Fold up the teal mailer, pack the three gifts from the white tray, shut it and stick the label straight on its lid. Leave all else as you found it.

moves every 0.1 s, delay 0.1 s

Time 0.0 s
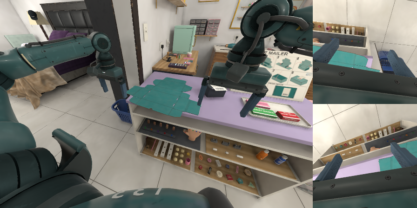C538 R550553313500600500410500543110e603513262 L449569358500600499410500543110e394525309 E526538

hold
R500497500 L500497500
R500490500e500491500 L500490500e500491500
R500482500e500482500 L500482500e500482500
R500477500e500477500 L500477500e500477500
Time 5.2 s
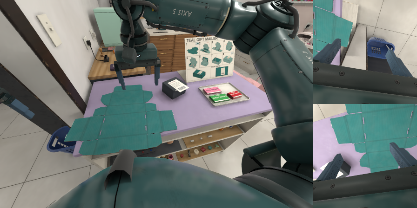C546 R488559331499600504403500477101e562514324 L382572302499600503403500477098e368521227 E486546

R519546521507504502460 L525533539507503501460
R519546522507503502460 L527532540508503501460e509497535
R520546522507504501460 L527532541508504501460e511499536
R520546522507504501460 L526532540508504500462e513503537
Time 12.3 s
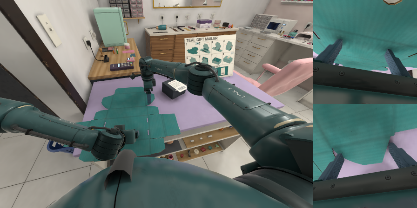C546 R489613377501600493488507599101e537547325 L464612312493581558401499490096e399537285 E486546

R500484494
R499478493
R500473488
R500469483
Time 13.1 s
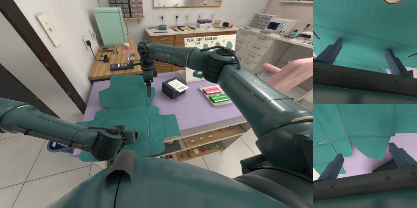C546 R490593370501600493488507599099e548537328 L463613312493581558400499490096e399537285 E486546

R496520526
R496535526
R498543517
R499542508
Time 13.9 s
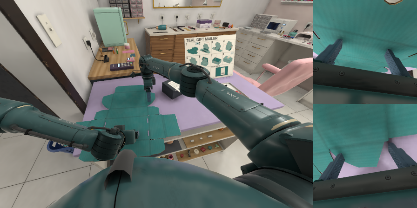C546 R489612380501600492488508599100e530548323 L464613312493581558400499490096e399537285 E486546

hold
hold
R503498495500501500500
R505494489500502501500
R505486490499502503500
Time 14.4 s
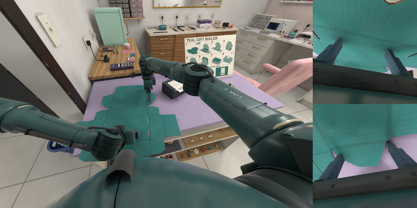C546 R490611378501600492489508599100e533547324 L464613312493581558400499490096e399537285 E486546

R501477493499501505500
R501472491498500507500
R501470487498500509460
R502470483499501509460
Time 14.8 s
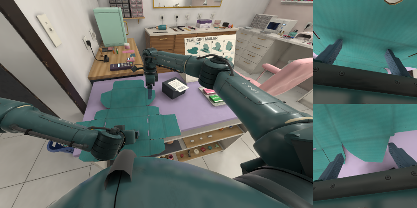C546 R491599374490599492490507599101e550541328 L464613312493581558400499490096e399537285 E486546

R502472482500500509460
R502480481499500507460e529491499
R501488482499500504460
R501495483500499501460
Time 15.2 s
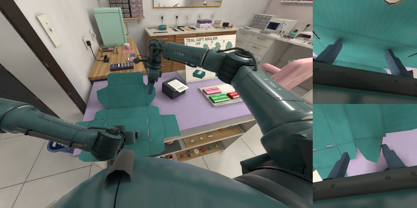C546 R492589367480598494490504599064e564537327 L464613312493581558400499490096e399537285 E486546

R501502485501499500460
R501505487501500500460
R501507488501500500460
R501508490502499500463
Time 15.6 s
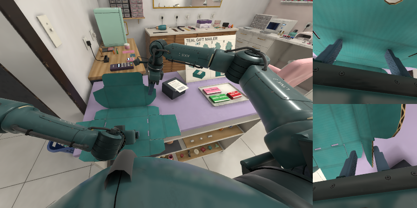C546 R492590361479598497490501599028e569537327 L464613312493581558400499490096e399537285 E486546

R500508492503499500500
R500505497503500500500
R500502500502500500500
hold
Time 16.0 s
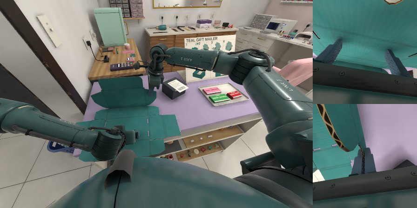C546 R492592358479598500489497599003e571538326 L464613312493581558400499490096e399537285 E486546

hold
hold
R501485494504500501500
R502471485507500501500
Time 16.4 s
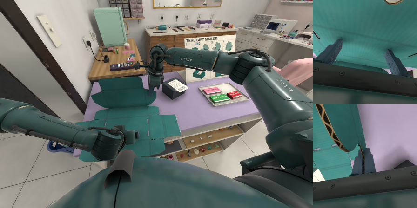C546 R492591358479598501489497599002e571538326 L464613312493581558400499490096e399537285 E486546

R503467474507500501500
R504473466504500500500
R505482460
R505490457e512491495
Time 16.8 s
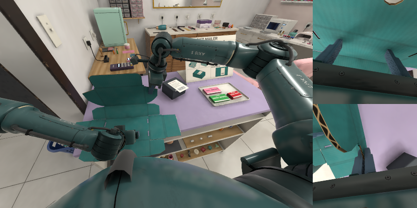C546 R494578346478597512490486598002e577532324 L464613312493581558400499490096e399537285 E486546

R505500458496499499500e509494496
R505507462
R504515464502499500500
R504521465511499501500
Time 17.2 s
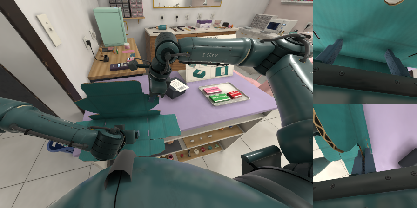C546 R495577330478597514490484598003e582528322 L464612312493581558400499490096e399537285 E486546

R504525469517499501500
R504525475518499502500
R502518486510500501500
hold
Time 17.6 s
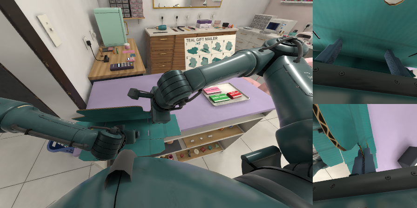C545 R496584318474588541491456589003e580529323 L464612313493581558400499490096e399537286 E486546

R501510500
hold
hold
hold
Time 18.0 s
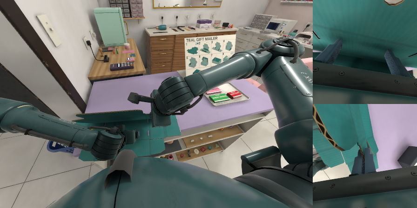C545 R496584317474587541491455589003e579529324 L464612312493581558400499490096e399537286 E486546

hold
hold
hold
hold
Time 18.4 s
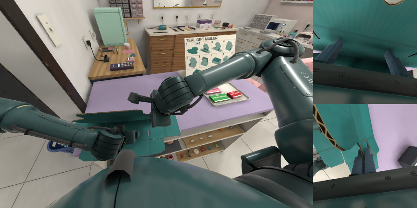C546 R496585317474588541491456589002e579529324 L464612312493581558400499490096e399537286 E486546

hold
hold
R500498512
R499488523495499498500
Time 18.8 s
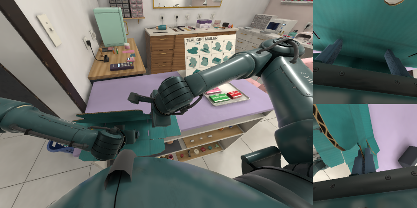C546 R496584317474588541491456589002e579529324 L464612312493581558400499490096e399537286 E486546

R498484531493500498500
R497487533493501499500
R497492534493501499500
R498495531494500499514
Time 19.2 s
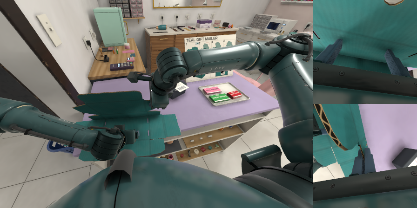C546 R495577329475591532490465593002e582527322 L464612312493581558400499490096e399537285 E486546

R499499520496500499500
hold
R499501503
R500498501500500500524 L498508503
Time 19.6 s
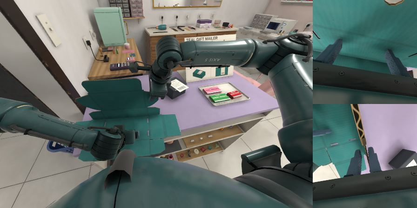C546 R495576335476593527490470595016e582527322 L464612312493581558400499490096e399537285 E486546

R504483496e504487496 L494500512
R510469491500500499500 L490493523
R512475491498498498500 L491493534
R512491492494496497500 L494497538e498493498
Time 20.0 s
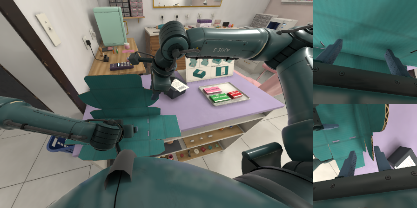C546 R498567332476593527489470595040e585523320 L461610318494582557401500490096e397534283 E486546

R515509493488493494500 L493501545500498500500e505496503
R518520491485491492460 L491503549500495500500e508498506
R515525485489493494500 L488502546500491499500e510501507
R510527477495497497500 L486499535499489499500
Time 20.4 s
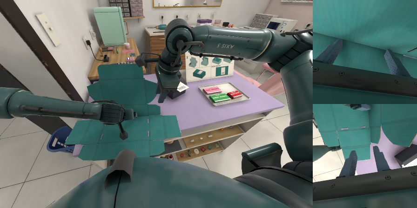C546 R505573327483598507476489597028e588525319 L456611340490582556402500482096e399533285 E486546

R506530468 L485495509490493498500
R503531462 L485490485480497496500
R500531461501500500500 L481492478477500494500
R495530464502499501500 L476498481476500494500
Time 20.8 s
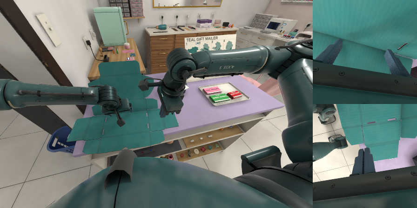C546 R507585314484599506476490597000e589529319 L450608340490592538403500475096e398530283 E486546

R485527470505500502500 L472502485475500494500
R475526475508500503500 L472504486475500494500
R466525479510500503500 L480510489483501496500
R461526481512500503500 L490515494492501498500e499507500
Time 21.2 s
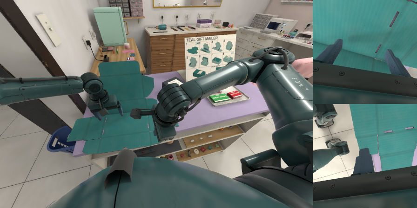C546 R499597302482597515476481595000e579535324 L439609333499600504403500475096e392531278 E486546

R458526481512500504500 L496516498e502504502
R460523482511500504500 L499515499e502505502
R475514488507500503500 L500510500
hold
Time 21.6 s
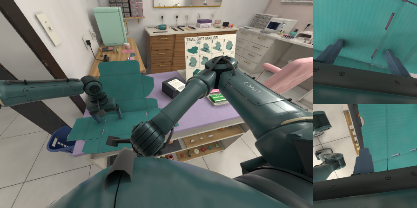C546 R481607294477592532477463590000e547543328 L437613332499600500403499476096e392532279 E486546

hold
hold
R495524497500505500500
R490544495500510500500e477529493
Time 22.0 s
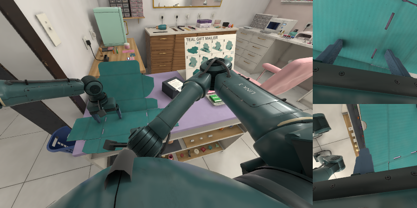C546 R481608294477592533478462590000e547543327 L437613332499600500403499476096e392532279 E486546

R490537503500508500500
R494519512
R497501512499501500500
R499487507
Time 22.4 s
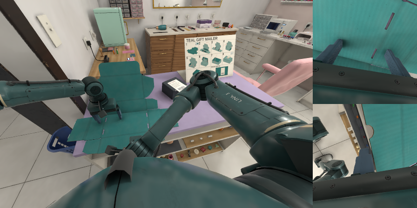C546 R478621296481592534486463592000e542552326 L437614332499600500403499476096e392533279 E486546

R499479506500500500500
R499477507
R497474512500499502500
R496471517500499504500
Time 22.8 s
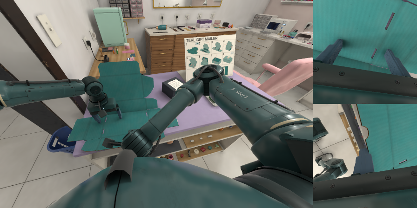C546 R478613298481592534486463592000e543548327 L437614333499600500403499475096e392533279 E486546

R495473523500498505500
R495477527500497506500
R495484531500498507500
R495490533500498507500
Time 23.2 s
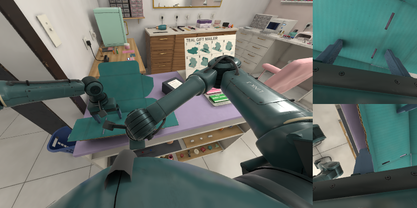C546 R476603308471590532486463592000e555541328 L437614333499600501403499474096e392533279 E486546

R494498535500497507500
R493507536500497507500
R494515531500498505500
R496520524500499503500e507510498
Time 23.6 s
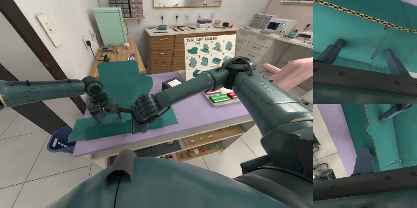C546 R474605322462587530486463592000e565544327 L437614333499600501403499475096e392533280 E486546

R497517514e501507499
R499508507e499501500
R503491500500502497500
R509473491500500495500
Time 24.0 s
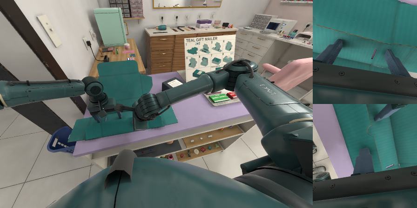C545 R473606324461587530486462592000e565544327 L437614333499600501403499475096e392533280 E486546

R516467485498489489500
R522473481496477483500
R527481480494472480500
R532486480494470479500
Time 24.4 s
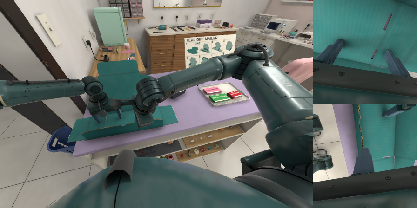C546 R483593316475595517455473585000e567531326 L437614333499600501403499475096e392533279 E486546

R531491483498469482500
R528496486501468485500
R525500489504466488500
R522503492506465490500
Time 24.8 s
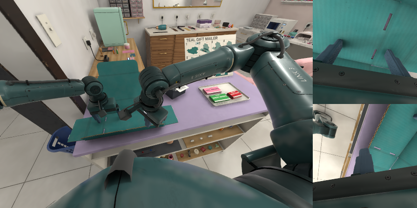C546 R495591309491599510416487553000e571526325 L437614333499600501403499475096e392533279 E486546

R521505494507466491500
R520506494507466492500e507494497
R521507494507466492500
R520506495507467492500
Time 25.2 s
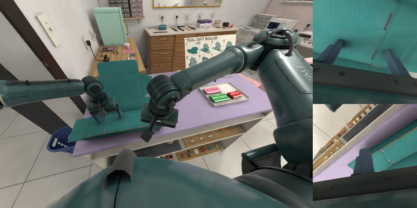C546 R504593306496598517400495504000e574524324 L437614333499600501403499475096e392533279 E486546

R512504497504480495500
R503502500501493498500
hold
hold
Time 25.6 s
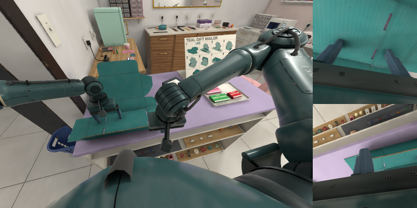C546 R507594305497598520401500485000e575524324 L437614333499600501403499475096e392533279 E486546

R500500500500500500500
hold
R499510505501499500500
R497527514504497501500
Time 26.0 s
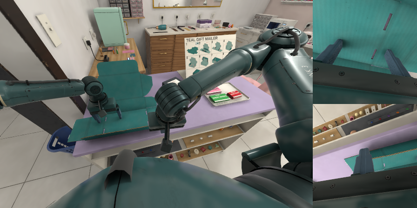C546 R507594305497598521401500485000e576524324 L437614333499600501403499475096e392533279 E486546

R496532519504497501500
R496523519503498500500
R497510520
R500500524
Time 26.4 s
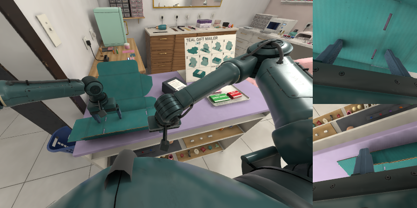C546 R506605314496597525402500481000e575531325 L437614333499600501403499475096e392533279 E486546

R497497528
R489498529e498495501
R480501527499500501500
R472505521497500503500
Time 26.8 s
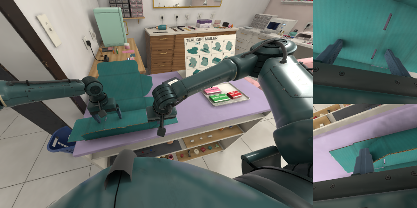C546 R503604324495597525402500481000e576530324 L437614333499600501403499475096e392533279 E486546

R469508514495500504500
R470509508494499505500
R471509500494499506500
R471508490494500506500
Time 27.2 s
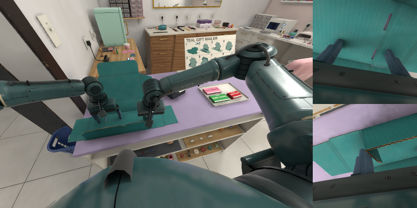C546 R491607330489598518402492481000e569533326 L437614333499600501403499475096e392533279 E486546

R476507481495500505500
R483505475
R490503478
R495502489
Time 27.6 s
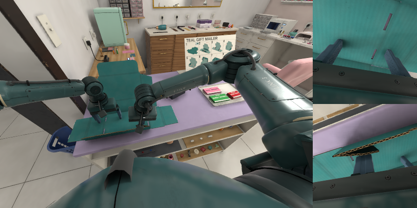C546 R481610321483598513403486481000e561537328 L437614333499600501403499475096e392533279 E486546

hold
hold
R501488502502500500500
R502464504506501501500e505475498
